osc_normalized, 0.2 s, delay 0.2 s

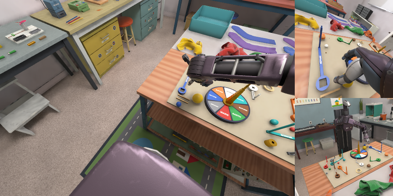R 532 59 107, 15 21 -97, 82 -57 0, 56, tips 13 5 105, 20 74 105, 5 74 105, -9 34 56, -17 33 50. Base. Camera 107 40 521, 43 32 -85, 59 -80 0

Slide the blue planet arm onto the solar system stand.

[-0.019, 0.064, -0.052, 0.018, -0.012, -0.044, -0.39, 0.000, 0.000, 0.000, 0.000, 0.000, 0.000, 0.000, 0.000, 0.000, 0.000, 0.000, 0.000, 0.000, 0.000, 0.000, 0.000, 0.000, 0.000]
